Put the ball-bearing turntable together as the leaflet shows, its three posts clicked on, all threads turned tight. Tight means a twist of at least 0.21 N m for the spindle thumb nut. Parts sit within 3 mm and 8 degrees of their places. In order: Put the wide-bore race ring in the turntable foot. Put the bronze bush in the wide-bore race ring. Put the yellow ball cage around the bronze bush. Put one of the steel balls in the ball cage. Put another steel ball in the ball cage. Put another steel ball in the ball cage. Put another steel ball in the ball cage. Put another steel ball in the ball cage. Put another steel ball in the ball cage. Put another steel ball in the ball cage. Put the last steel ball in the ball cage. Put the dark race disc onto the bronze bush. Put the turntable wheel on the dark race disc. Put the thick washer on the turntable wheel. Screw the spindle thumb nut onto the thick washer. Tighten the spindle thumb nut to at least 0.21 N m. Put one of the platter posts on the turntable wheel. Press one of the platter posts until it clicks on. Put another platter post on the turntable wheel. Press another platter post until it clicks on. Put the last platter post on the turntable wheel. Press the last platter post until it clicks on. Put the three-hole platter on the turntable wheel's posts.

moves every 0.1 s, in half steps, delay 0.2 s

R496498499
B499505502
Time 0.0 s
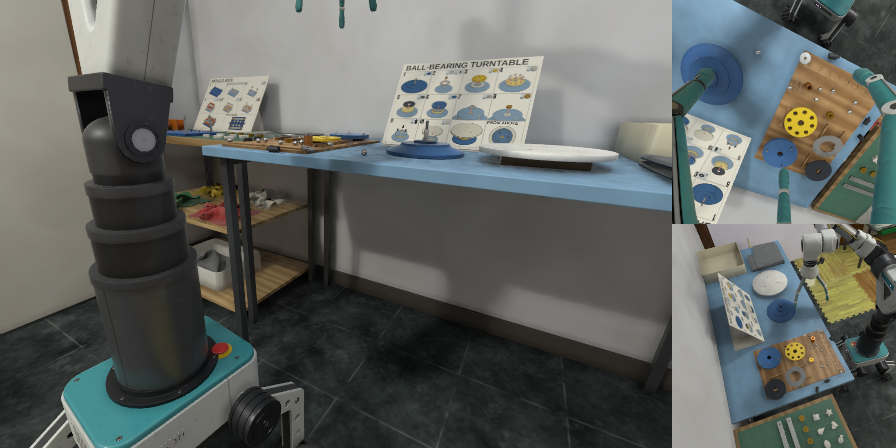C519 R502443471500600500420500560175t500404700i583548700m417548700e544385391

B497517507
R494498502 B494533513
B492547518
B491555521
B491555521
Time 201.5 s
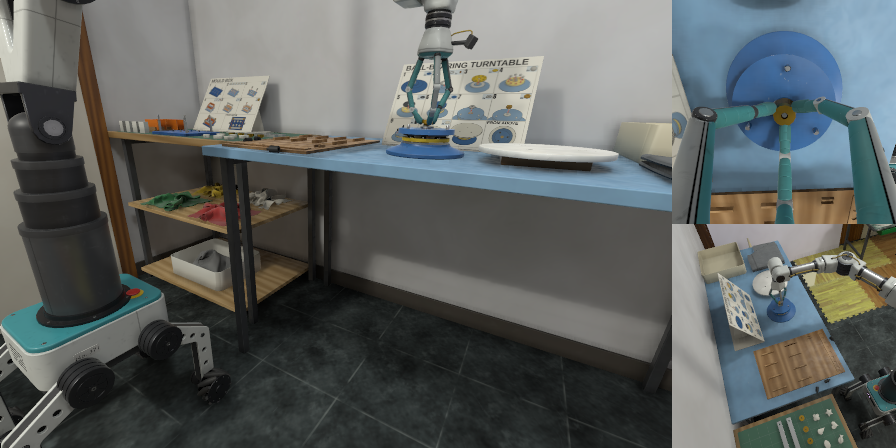C519 R561503465500600500407500464021t500483699i516507699m487509699e488430406

R496496499500650500500
R496496499502650499500
R496496499502650499500i485494495e503502510
R494496500500650500500
R494496500500650500500
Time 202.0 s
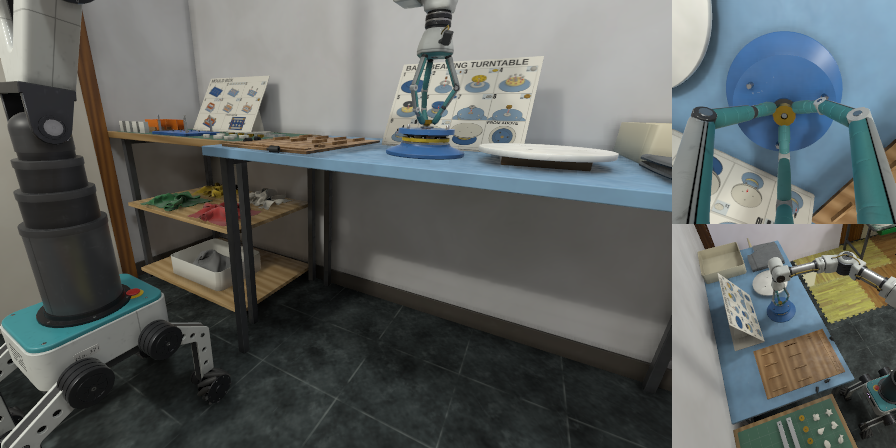C519 R561503465500600500418500558022t500483699i516508699m486509699e488430406

R494496500500648500500i485495495e504498515
R496496499500648500500t500514496i483494494m517488493
R496496501500650500500t500515495i481492493m519487492
R496496501500650500500t500516495
R496496501500650500500i480491492m520486491e499500513
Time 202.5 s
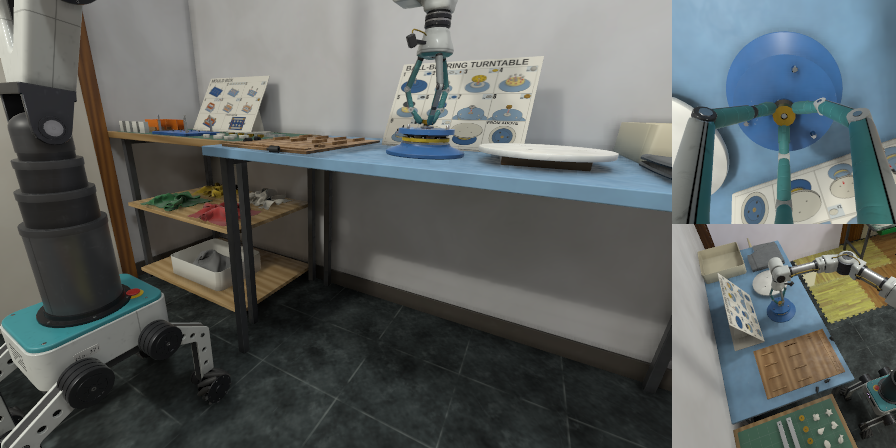C519 R561503464500600500504500600021t500483699i515509699m485508699e488429405

R496496499500650500500t500517495i479491492m521486491
R496496499502650499500
R496496499502650499500e503500510
R496496499502650499500
R496496499500650500500
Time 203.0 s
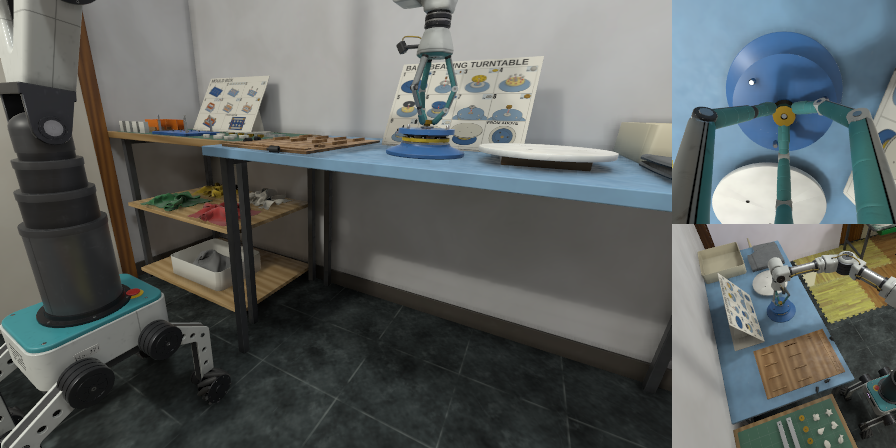C519 R561503464500600500587500550021t500483699i515508699m485508699e488429406

R496496501500650500500e502496516
R496496499500650500500
R496496499500650500500
R496496499500650500500
R496496499500648500500e501498512
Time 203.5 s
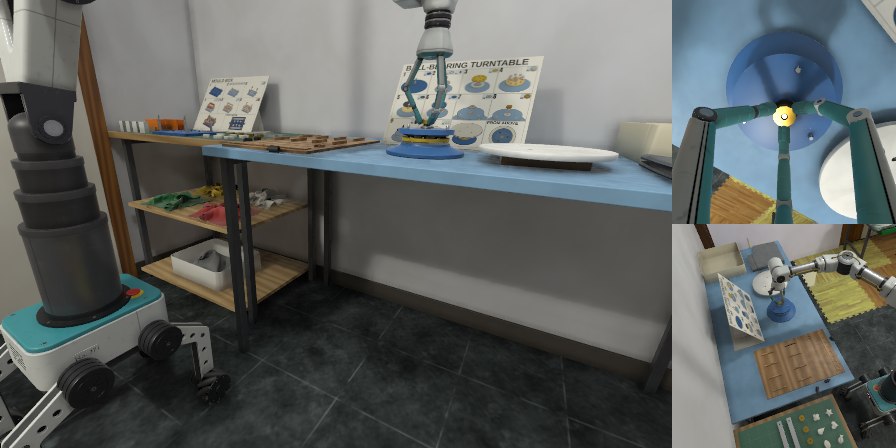C519 R561503465500600500588500453021t500484699i515509699m485509699e488429406

R496496499500648500500
R496496499500650500500
R496496499500642500500
R496496499500606500500
Rt500510497i485494495m514488494
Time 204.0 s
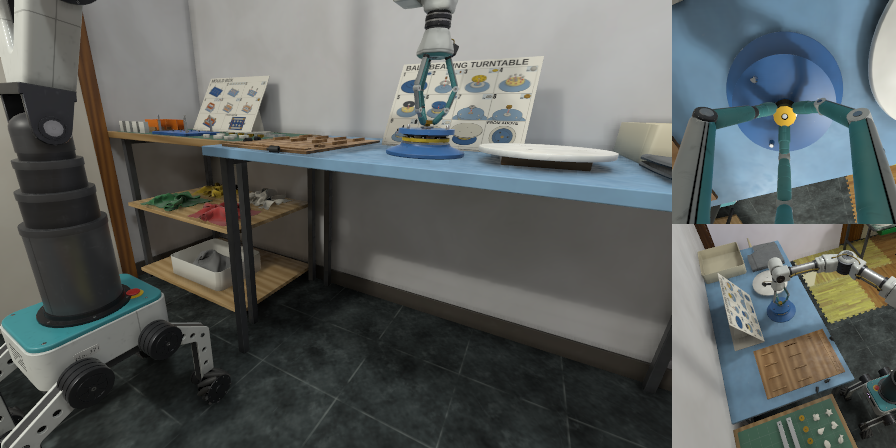C519 R561503465500600500508500400021t500484699i515509699m486509699e488428406

R496496499499526498500
Rm515488494
Rt500511497i485495495
hold
R496496499t500508497i488496496m512491495
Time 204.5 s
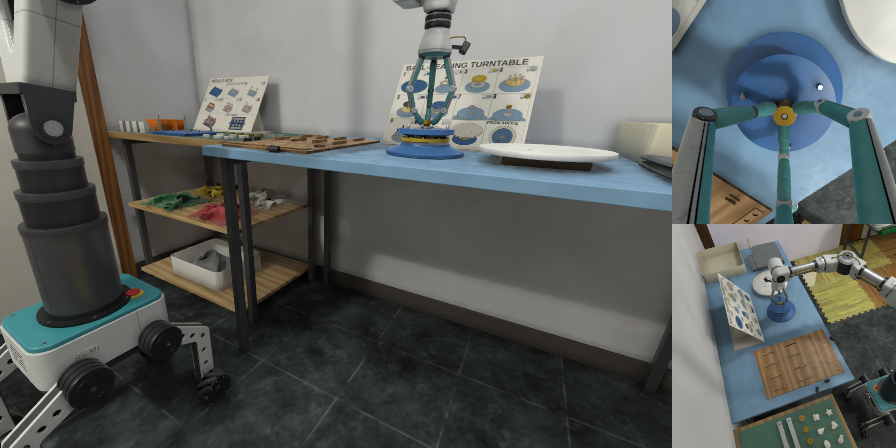C519 R561503465500600500472500404022t500483699i515509699m485509700e488429406

Rt500503499i496498499m504497499
Rt500499500i501500500m499500500
Rt500499500m499501500
Rt500498500i501501500m498501500
Rt500498500i502501500m498501500
Rt500495500i504503500m495502500
hold
Ri502501500
hold
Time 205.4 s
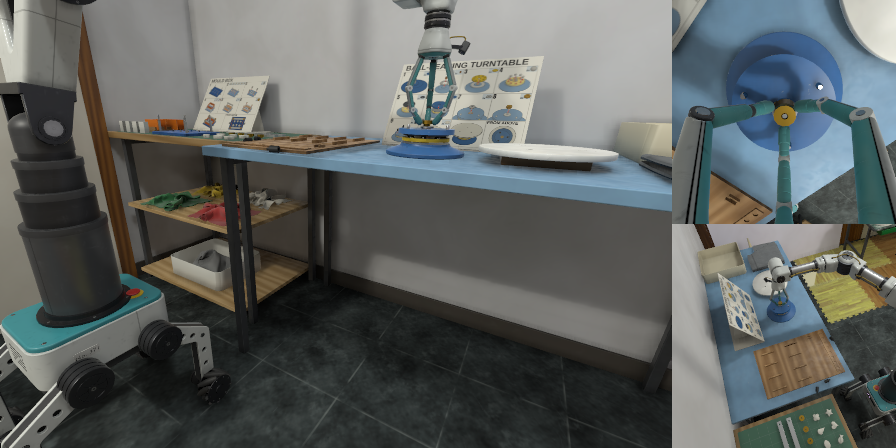C519 R561503465500600500472500404030t500479699i519511699m482511700e488429405

R496496499500492500500
R496496499500452500500e502496514
R496496499500406500500
R496496499500368500500
R496498499500350500500
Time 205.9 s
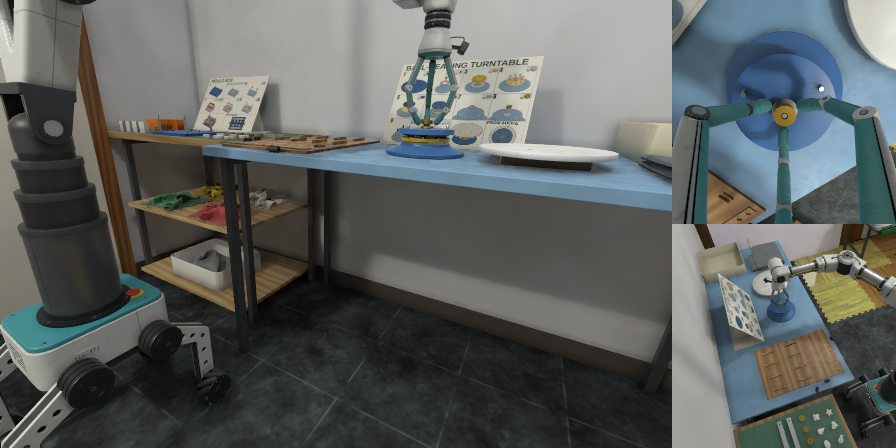C519 R561503465500600500483500401036t500476699i521512699m479512700e488429406

R495498497500342500500e503504512
R498496499500340500500
R496494499500338500500
R496496499500338500500
R496498499500338500500e501500512
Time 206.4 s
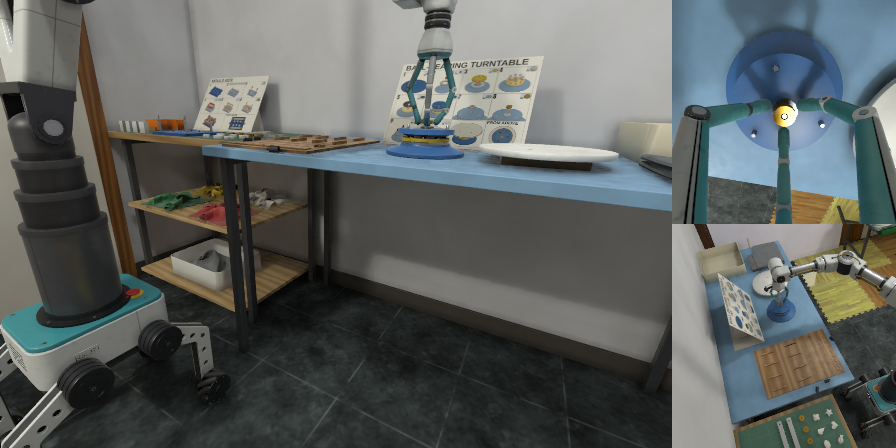C519 R561503465500600500574500433036t500476699i521512699m479512700e488429405

R496498499500338500500
R496496499500340500500
R496496499500340500500
R498496499500340500500
R498496499500338500500e502502514
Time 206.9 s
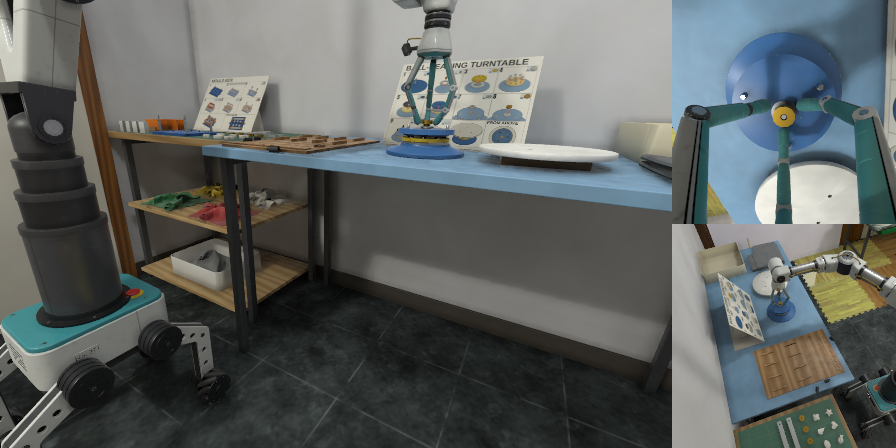C519 R561503465500600500594500535036t500476699i521512699m479512700e488429405

R496496499500338500500
R496496499499338498500
R496496499499338498500
R496498499500338500500e498502509
R496496499500340500500
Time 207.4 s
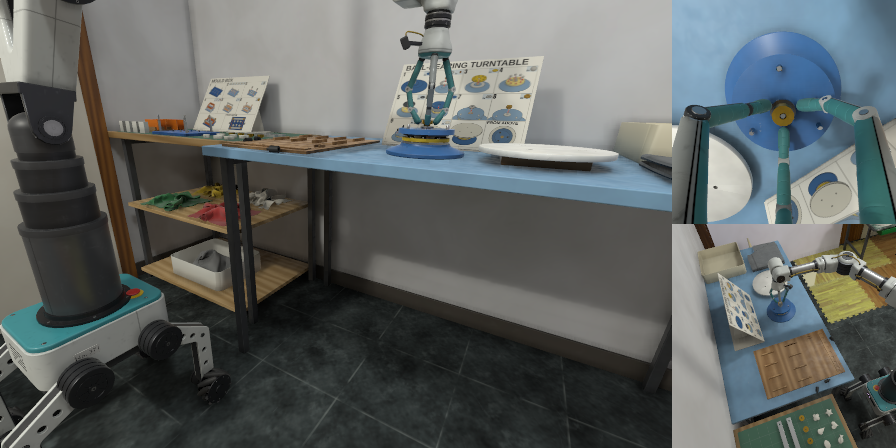C519 R561503465500600500513500599036t500476699i521512699m479512700e488429406

R496496499500340500500
R496496499500340500500
R498496499500338500500e499498513
R498496499499338498500
R496496499499338498500
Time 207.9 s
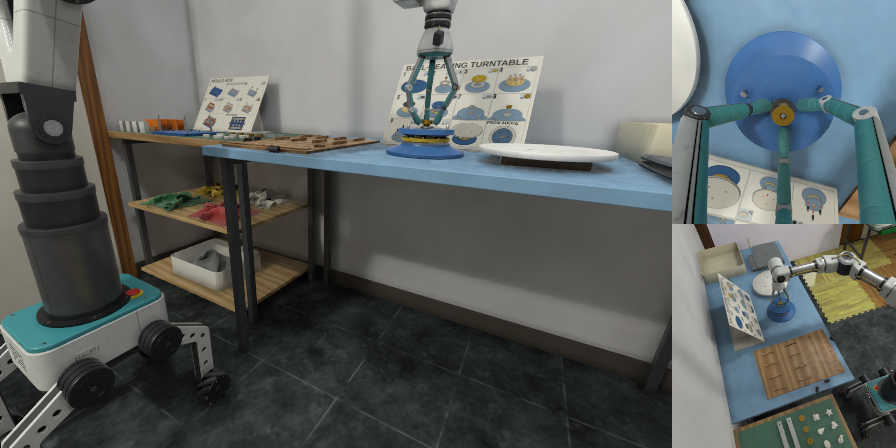C519 R561503465500600500419500559036t500476699i521512699m479512700e488430405

R496496499499338498500
R496498499500346500500
R496496499500388500500
R496496499500434500500
hold
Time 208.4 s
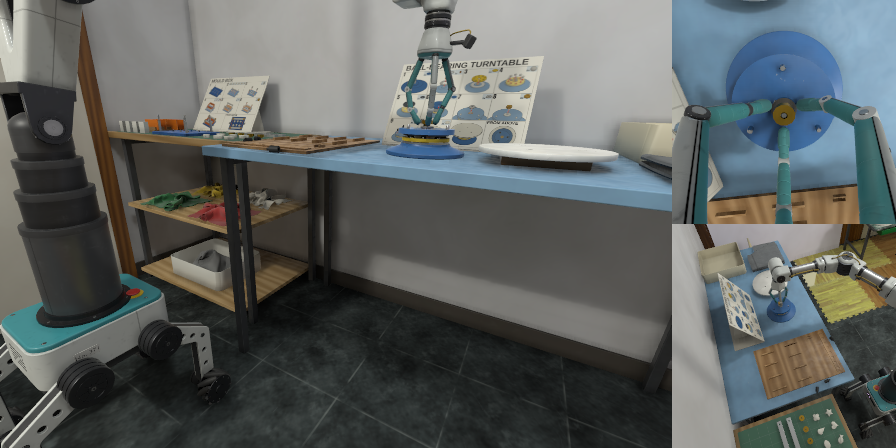C519 R561503465500600500410500457036t500476699i521512699m479512700e488430405

hold
hold
hold
Rt500503500i498499500m503498500
Rt500508500i493496500m508496500
Rt500512500i490494500m511494500
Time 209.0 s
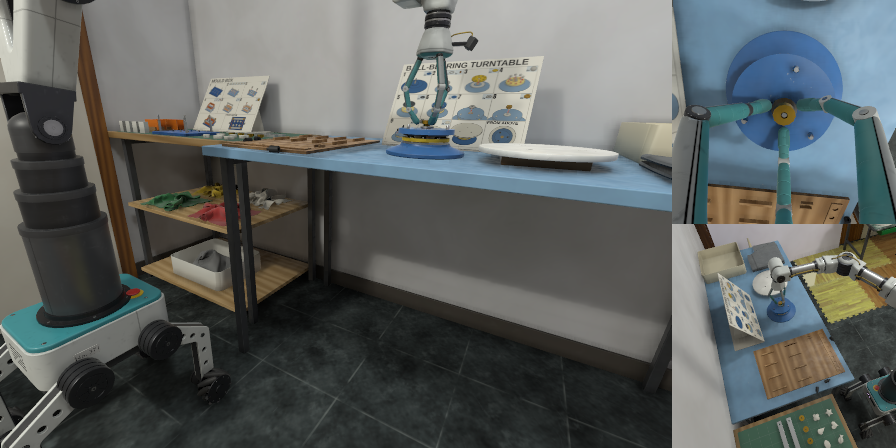C519 R561503465500600500420500440036t500476699i521512699m479512700e488431405

Rt500502500i497498500m504498499
Rt500506497i492495496m508496496
Rt500512495i484491493m515491493
R498496499500508500500t500516494i480489492m519489492
R498496499500544500500i481489492e499492513
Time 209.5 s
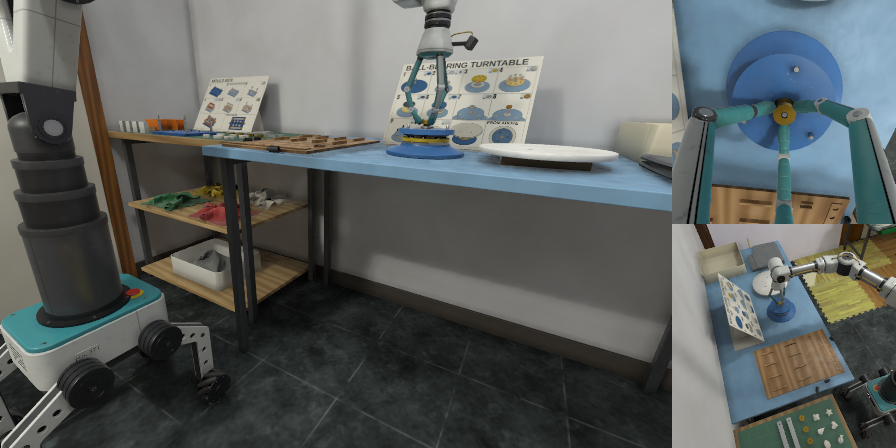C519 R561503465500600500420500440024t500481700i516509700m485508700e488431405

R496496499500588500500
R495496497500624500500t500511496i484491494m515492494
R495496497500642500500t500509497i487492495m512494495
R495496497500648500500
R496496499500648500500t500510497m513494495e501500512
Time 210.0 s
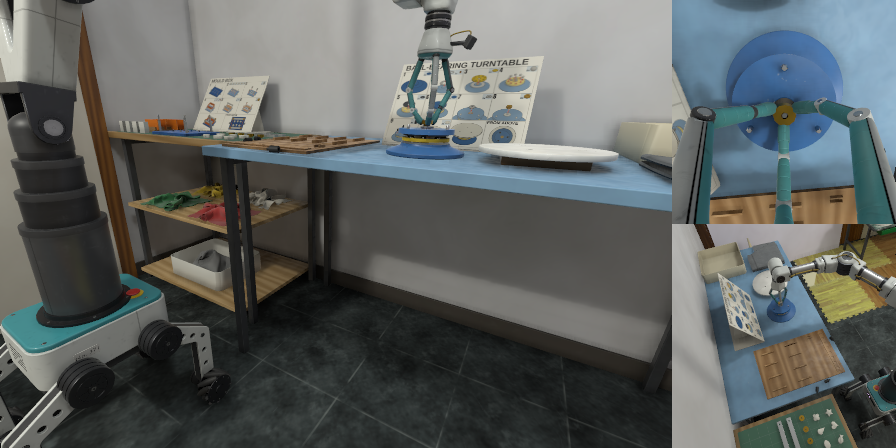C519 R561503465500600500404500472021t500483698i515509699m486508699e488430406

R496496499500650500500t500512496i484491494m515492494
R496496499500650500500t500514496i482490493m517491493
R496496499500650500500t500515495i481489492m518490492
R494496500500650500500m518491493e501498512
R494496500500650500500
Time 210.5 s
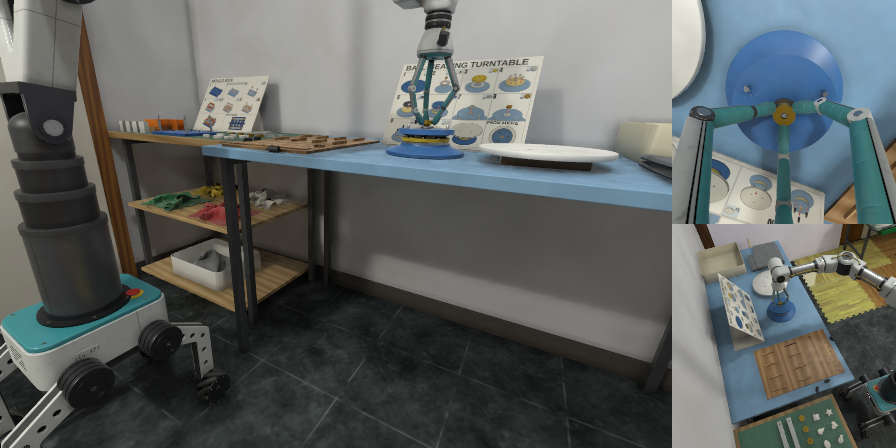C519 R561503465500600500424500565021t500483698i515509699m486507699e488430406

R494494500500650500500
R494494500500650500500
R494496500500650500500e501498512
R494496500500650500500
R494494502502648499500
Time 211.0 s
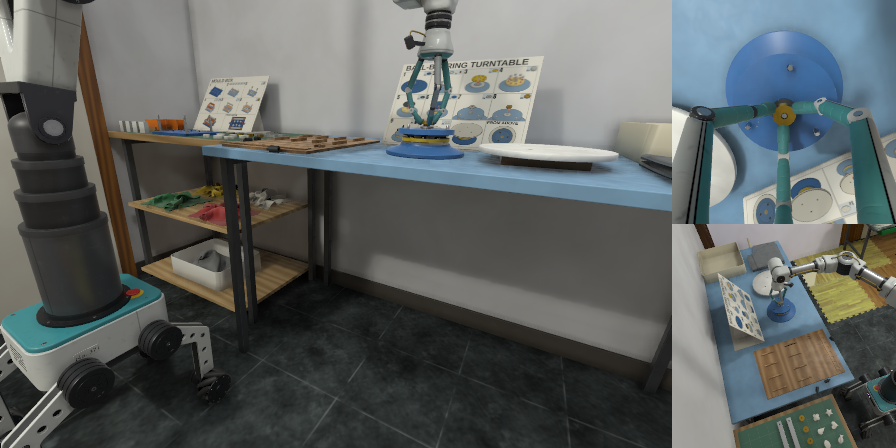C519 R561503464500600500515500599021t500483698i515509699m486507699e488430406

R494496502502648499500
R494496502500650500500e499496513
R494496502500650500500
R494494502500650500500
R496494501500650500500
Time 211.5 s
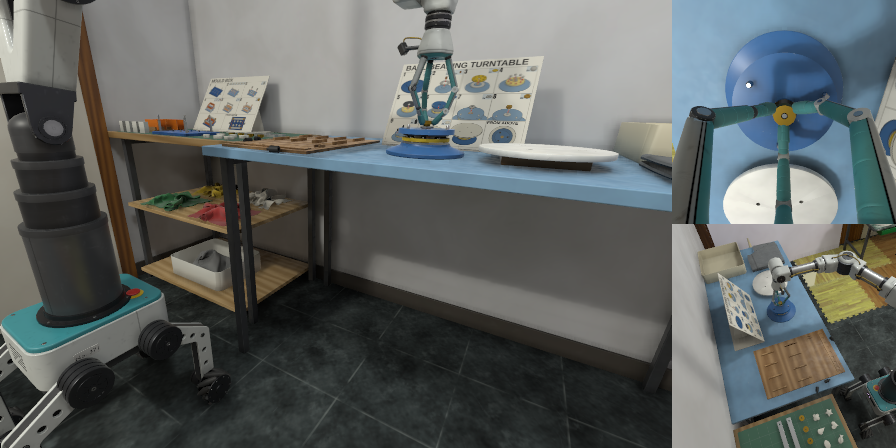C519 R561503464500600500591500541021t500483698i515509699m486507699e488429405

R496496501502650499500
R496496501502650499500e503502512
R496496501500650500500t500512497i484489494m517493494
R496496501500650500500t500513496i482487492m519491493
R496496501500650500500e502496514
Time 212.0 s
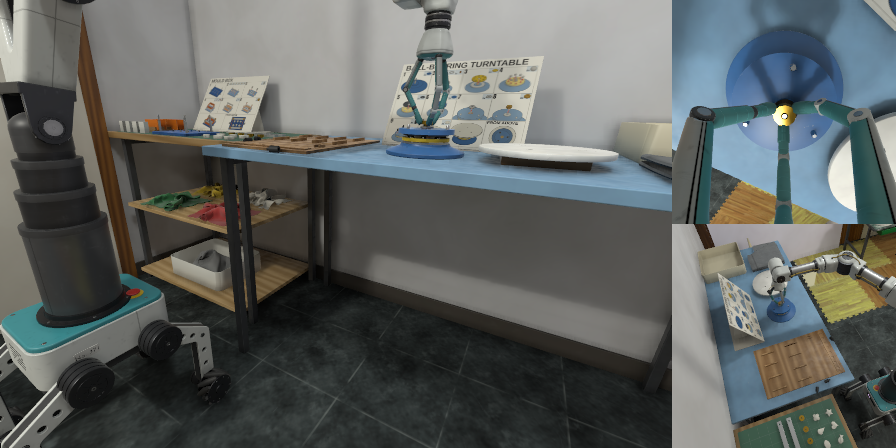C519 R561503464500600500583500445021t500483698i515509699m486508699e488429405

R498496501499650498500
R498496501499642498500i481488492
R498496501500604500500
R498496499500562500500
hold
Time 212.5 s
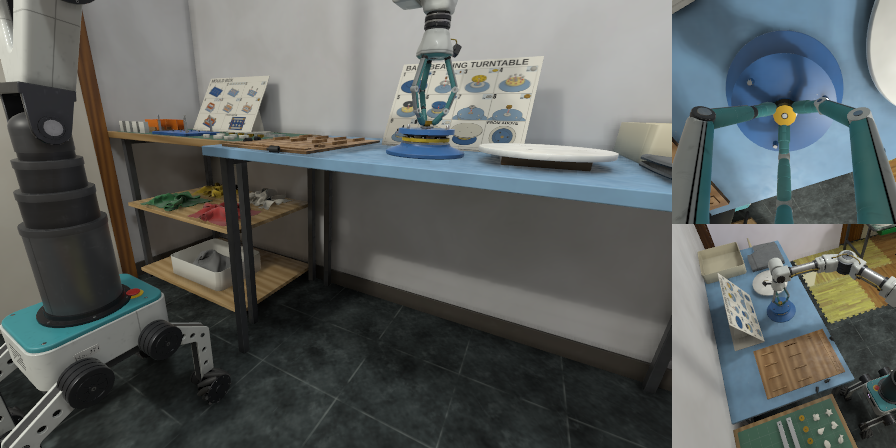C519 R561503465500600500498500400021t500483698i516508699m486508699e488428406

hold
hold
hold
Rt500510497i485491494m514493495
Rt500503499i495497498m505498498
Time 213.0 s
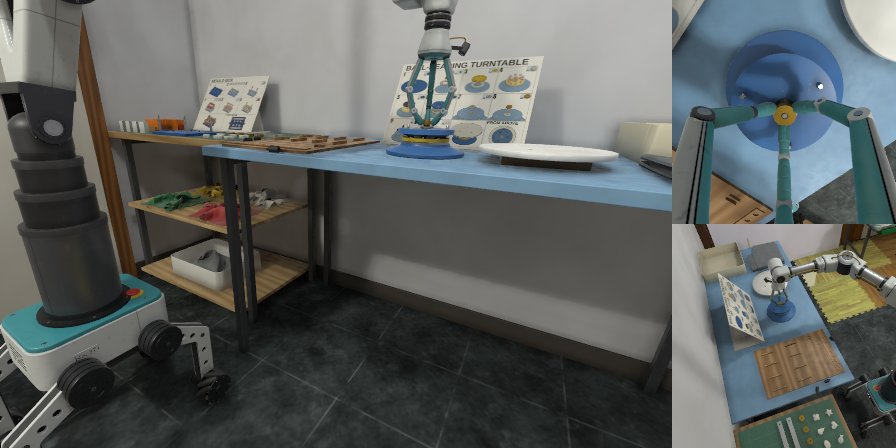C519 R561503465500600500472500404021t500483698i516509699m486508699e488429406

Rt500499500i501500500m499500500
Rt500499500i501500500m499501500
Rt500498500i502501500m499501500
Rt500498500i502501500m499501500
R496496499t500497500i503501500m498502500
Rt500498500i502501500m498501500
Rm497502500
Rt500499500i501501500
R496496499500494500500t500498500m498501500
R496496499500460500500t500498501
